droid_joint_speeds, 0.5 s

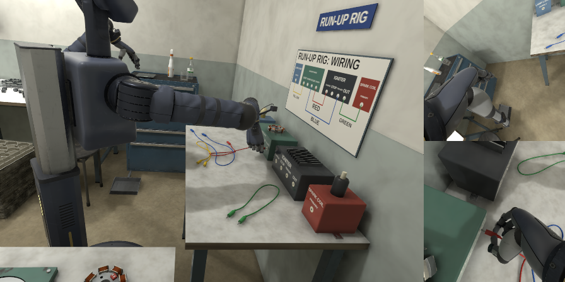R joints 82 26 -89 63 -114 93 -5, 680 -245 42, 51 12 -85, -55 -72 -43, 1, tips 17 35 106, 19 56 108, 7 45 63, -10 43 56, -22 41 51. L joints -45 80 90 113 92 -98 13, 365 489 318, 0 0 -100, -100 0 0, 96, tips 15 12 123, 21 -106 124, 4 -106 125, -13 -107 122, -28 -104 102. Torso joints 672. Base. Camera -234 -835 494, 65 66 -38, 74 -67 11

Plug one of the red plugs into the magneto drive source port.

[0.01, -0.04, 0.00, -0.12, 0.00, -0.03, -0.08, 1.00, 0.003, 0.025, -0.017, 0.004, -0.020, -0.018, 0.000, 0.000, -0.001, 0.001, 0.000, 0.000, 0.000, 0.000, 0.000, 0.00, 0.00, 0.00, 0.00, 0.00, 0.00, 0.00, 0.00, 0.000, 0.000, 0.000, 0.000, 0.000, 0.000, 0.000, 0.000, 0.000, 0.000, 0.000, 0.000, 0.000, 0.000, 0.000, 0.000, 0.000, 0.000, 0.000]
